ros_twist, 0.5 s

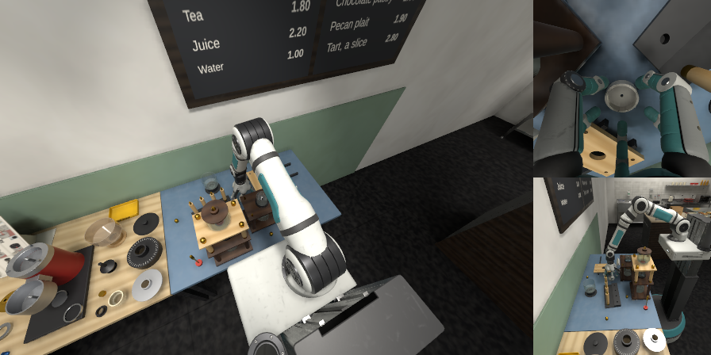R 599 37 44, 0 0 -100, 99 -12 0, 75, tips 0 -45 147, 42 -14 146, 27 37 146, -26 37 146, -43 -14 146. Base. Head -25 52. Camera 12 156 972, 56 -26 -79, -42 -91 0

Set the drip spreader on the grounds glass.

twist: {linear: {x: 0.000, y: 0.001, z: -0.042}, angular: {x: 0.00, y: 0.00, z: 0.00}}
gripper: {position: 0.074}
thumb: {thumb_x: 0.000, thumb_y: 0.000, thumb_z: 0.000}
index: {index_x: 0.000, index_y: 0.000, index_z: 0.000}
middle: {middle_x: 0.000, middle_y: 0.000, middle_z: 0.000}
ring: {ring_x: 0.000, ring_y: 0.000, ring_z: 0.000}
little: {little_x: 0.000, little_y: 0.000, little_z: 0.000}
cmd_vel: {linear: {x: 0.000, y: 0.000}, angular: {z: 0.000}}
head: {pan: 0.00, tilt: 0.00}
